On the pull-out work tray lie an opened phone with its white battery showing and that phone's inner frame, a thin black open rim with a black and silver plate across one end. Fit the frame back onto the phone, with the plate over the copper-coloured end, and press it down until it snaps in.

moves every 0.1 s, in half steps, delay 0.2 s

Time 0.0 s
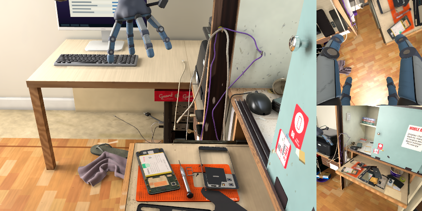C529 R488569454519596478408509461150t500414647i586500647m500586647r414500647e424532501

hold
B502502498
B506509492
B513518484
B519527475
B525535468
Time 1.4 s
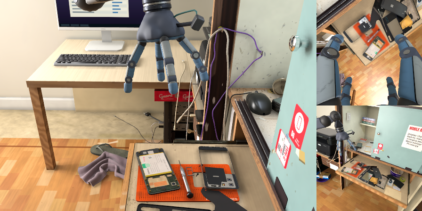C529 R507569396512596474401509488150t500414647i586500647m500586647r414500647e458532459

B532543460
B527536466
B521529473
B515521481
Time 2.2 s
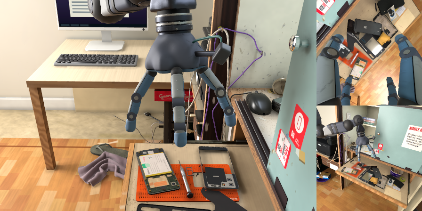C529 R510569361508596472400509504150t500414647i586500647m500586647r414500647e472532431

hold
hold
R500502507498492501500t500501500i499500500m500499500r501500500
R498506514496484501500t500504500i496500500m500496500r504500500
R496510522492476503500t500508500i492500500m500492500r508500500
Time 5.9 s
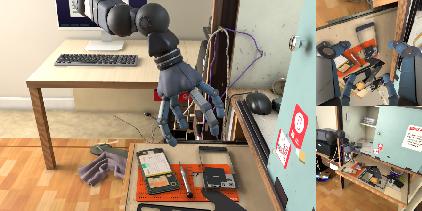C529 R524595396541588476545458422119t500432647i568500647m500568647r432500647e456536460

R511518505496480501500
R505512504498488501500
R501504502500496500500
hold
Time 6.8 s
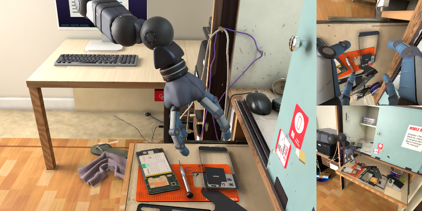C529 R527600398543588480560456433119t500432647i568500647m500568647r432500647e458536458

R529526475511500522500i502500500m500502500r498500500
R530532476513500528500
R529534479515500531500
R526534484515500531500
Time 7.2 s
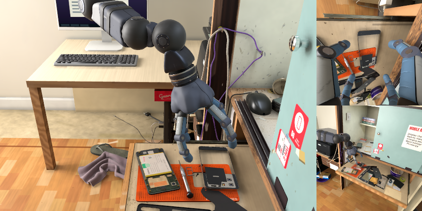C529 R531604394532594486565468431123t500430647i569500647m500569647r431500647e466536447

R519528489514500530500
R514524492510500525500
R509520496506500515500
R503518500503500508500
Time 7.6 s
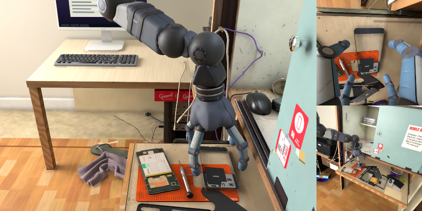C529 R535611391511599496569490429123t500430647i570500647m500570647r430500647e481531435

R501518502
R502518499
R500510500
hold
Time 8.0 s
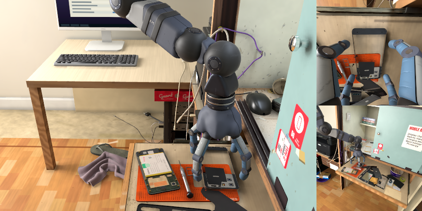C529 R536616391505600498570495428123t500430647i570500647m500570647r430500647e485530433

R500500500
hold
Rt500503500i498500500m500498500r502500500
Rt500506500i495500500m500495500r505500500
R500502500t500510500i492500500m500492500r508500500
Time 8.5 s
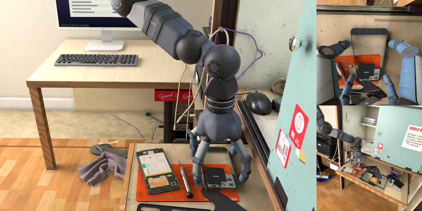C529 R536616391505600498570495428121t500432647i569500647m500569647r431500647e485530433

R500502500501500502500t500510500i489500500m500489500r511500500
Rt500508500i488500500m500488500r512500500
Ri488500500m500488500r512500500
Rt500492500i493500500m500488500r499500500
Rt500497500i496499500m499496500r504501500
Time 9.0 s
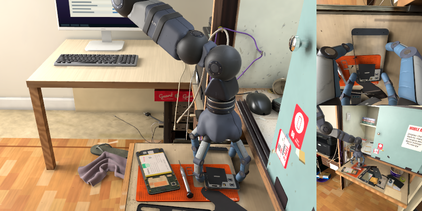C529 R536617391505600498570496428102t500441647i559500647m500559647r441500647e485529432

Rt500502500i493498500m498494500r509502500
Rt500504500i494499500m499493500r510502500
Ri493499500
hold
hold
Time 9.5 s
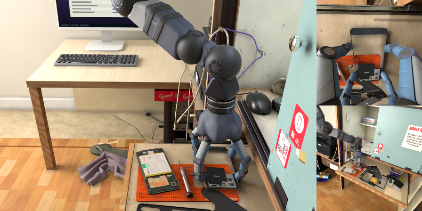C529 R536616391505600498570495428102t500438647i556501647m502556647r441498647e485529432

R498502501500500500500
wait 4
Rm498493500
hold
hold
R498500501i494499500r508503500
R498498501t500502500m497494499
R500496500
R502494499i495498500m497495500
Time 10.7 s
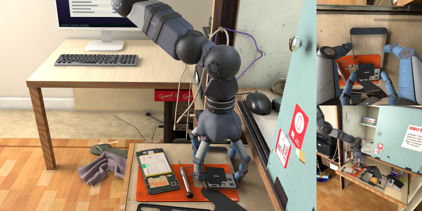C529 R536616391505600498570495428102t500438647i556501647m502556647r441499647e485530432

R500490500t500502500i496498500r507503500
R496486501
R486480500m496495500
R476474497500498500500
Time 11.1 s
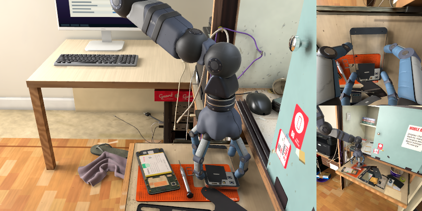C529 R535614391505600498570495428102t500438647i555502647m502556647r441499647e484530433

R459474497500492500500
R443476496500486497500
R426482496502482496500
R412490494503482498500i497497500
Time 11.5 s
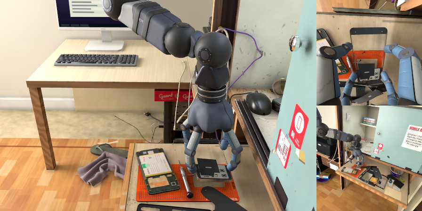C529 R529609391506600498572495431102t500438647i555502647m502556647r441499647e479532435

R412500494502482499500
R418508495502482499500m495495500
R430516498503484498500
R445518495503486498500
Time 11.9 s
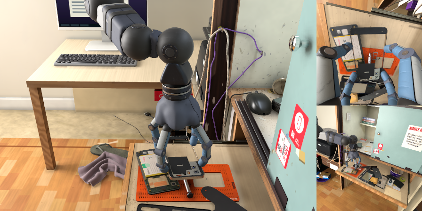C529 R509608390508600500582494443102t500438647i555501647m502556647r441499647e467535438

R462520498502492499500
R477518499500496500500
R490510500
Rm494496499
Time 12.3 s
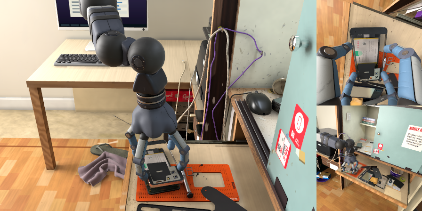C529 R500612389510600503586493449102t500437647i555502647m502556647r441499647e464535441

hold
hold
R500504500498502501500
R500510500
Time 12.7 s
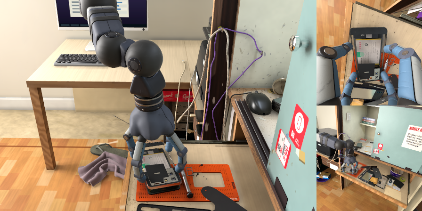C529 R500613389509600502586493449102t500437647i555502647m502556647r441499647e464535441

R498510501
R499508498498500501500
R500508500i497496500
R501506502
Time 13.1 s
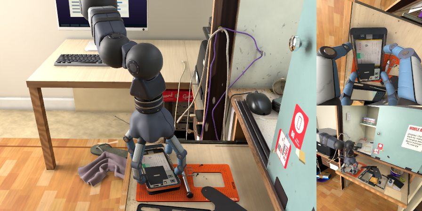C529 R500615389509600501585493448102t500438647i555502647m502556647r441499647e464536443

R500504500
hold
R500502500i497499500m498495500r507501500
Rt500502500
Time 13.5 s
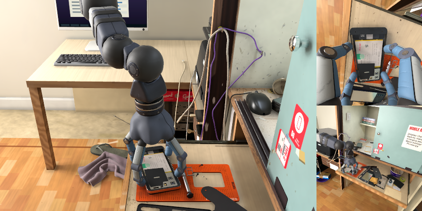C529 R500616389508600501585494448103t500437647i555501647m502556647r441499647e464536443

hold
Rr507502500
Rt500501500i497499500m498496500r505502500
Ri499500500m499499500r502501500
Rt500499500i501500500m500501500r499500500
hold
Rt500499500i501500500m500501500r499500500
Rt500498500i502500500m500502500r499500500
Rt500498500i503500500m500503500r498500500
Rt500498500
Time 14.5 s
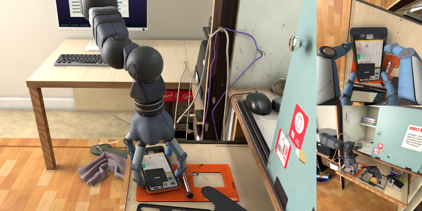C529 R500616389508600501585494448105t500436647i556502647m502557647r440498647e464536443

Rt500499500i503500500
Rt500501500
Ri501500500
R497500500t500502500i502499500m499503500r500501500
Rt500502500i502499500m498503500
R498498501499500506500t500502500
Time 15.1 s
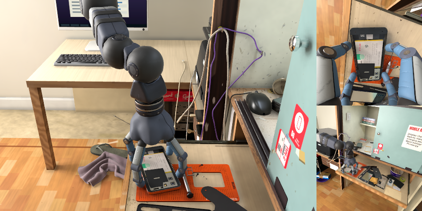C529 R500616389508600501585494448108t500435647i560502647m502559647r439498647e464536443

R500494503499498508500m499501500
R500494507498498511500i501499500
R499494508498498511500
R500494510r500501500
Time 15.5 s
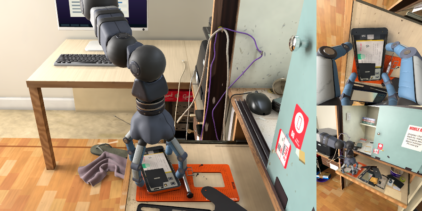C529 R499615389504600501586497449109t500437647i561501647m501562647r439499647e465536445

hold
R500500500498500501500
Rm499500500
hold
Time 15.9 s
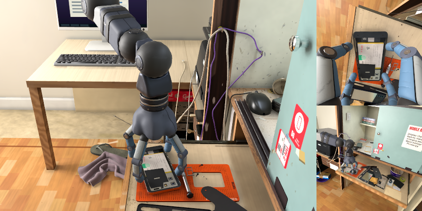C529 R499614391500600500586500450108t500437647i562500647m501562647r439500647e465536446

hold
R500502497502500496500
R500502497501502492500
R498504497502502489500
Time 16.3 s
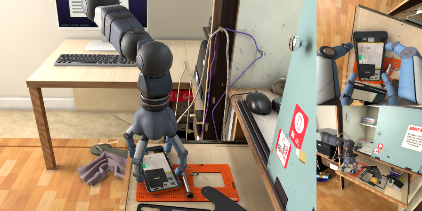C529 R499614391500600500586500450108t500437647i562500647m500562647r439500647e465536446

R498506501505502489500
R500504500504502492500
R502502499501504494500
hold
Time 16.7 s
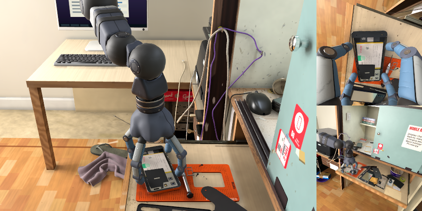C529 R499615390507600502585495448108t500437647i562500647m500562647r439500647e464536444

R500500500502502499500t500501500
R502500499500502500500
hold
R501500502499500506500
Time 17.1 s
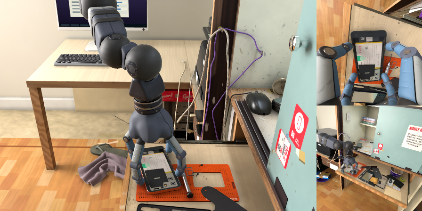C529 R499615390509600502584493447108t500437647i562500647m500562647r439500647e464536444

R502496499497498510500
R503496500498496511500
R501496504498498511500
R501496502
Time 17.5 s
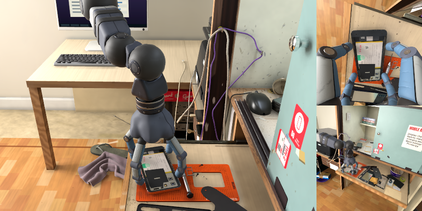C529 R500615390505600501585497447108t500438647i562500647m500562647r439500647e465536445

hold
hold
hold
R501500502498498501500t500502500i499500500m500498500r501500500
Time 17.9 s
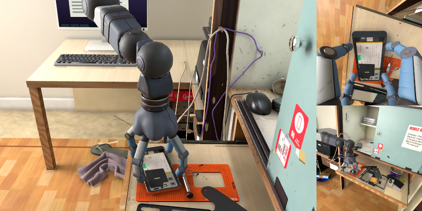C529 R499615390501600500585500448108t500438647i562500647m500562647r439500647e465536446

R501502502t500505500i495500500m500495500r505500500
hold
R503502500i495500500m500495500r505500500
Rt500502500i496500500r503500500
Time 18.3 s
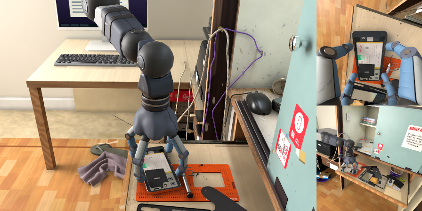C529 R500615391500600500586500449102t500441647i560500647m500559647r441500647e465536446

R503502500
Rt500502500m500499500r500501500
R500506500t500501500i496500500m500496500r504501500
R500508500t500504500i491500500m500491500r510501500
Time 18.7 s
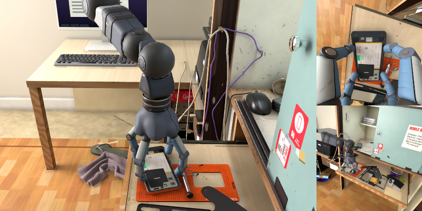C529 R500615391500600500586500448097t500443647i556500647m500557647r443499647e465536446

R500508500
hold
R500510503
Ri494499500r507502500
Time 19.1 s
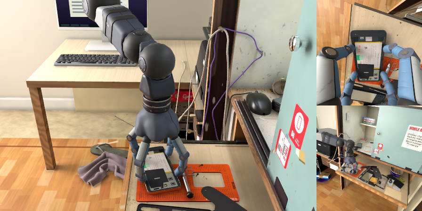C529 R500616390500600499586500448095t500444647i554501647m501554647r444498647e466536446

Rt500503500i495499500m498495500
R498504504i496499500r506502500
R498500504t500502500m498496500r505502500
R500498503
R500496503i497498500m499497500
Rt500501500r504502500
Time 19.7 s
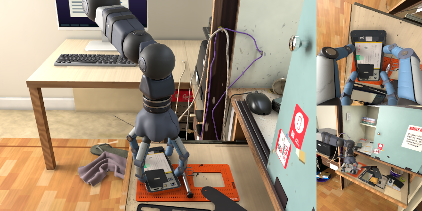C529 R500615390500600499586500448095t500444647i553502647m501554647r444498647e466536446

Ri498498500
Ri503499500m498501500r501503500
Rm497502500
R499498498t500499500i505499499m496503499r499503499
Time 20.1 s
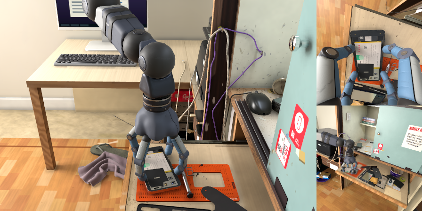C529 R500615391500600500586500448094t500445647i553500647m502554647r444498647e465536446

R499492498t500495500i506500499m496507499r495503499
R497486500t500492500i508500500m498510500r491502500
R498476501496500498500t500489500i510500500m501511500r489500500
R497466502492500496500i509500500r491499500
R495456506485500489500t500495500r495499500
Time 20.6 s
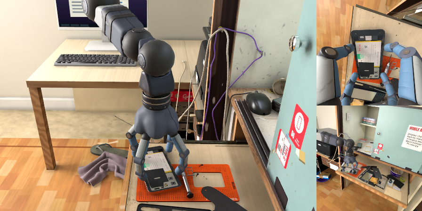C529 R500613391500600499586499448107t500439647i561500647m498562647r439501647e464536447

R494450509477500485500
R493450515473502483500
R494450516470500482500
R490454517470500482500
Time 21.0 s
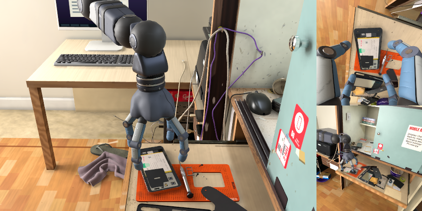C529 R499603392509599486585485449119t500433647i568500646m500568646r432500647e457536459

R487460519473500483500
R490470517477500485500
R495480513483500490500
R497488507491500494500
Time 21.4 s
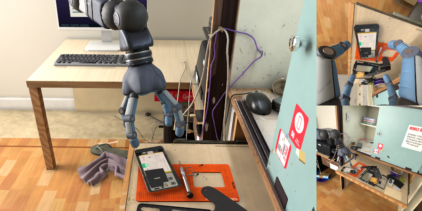C529 R497593395521592466582465454119t500432647i568500646m500568646r432500647e448533474

hold
hold
hold
hold
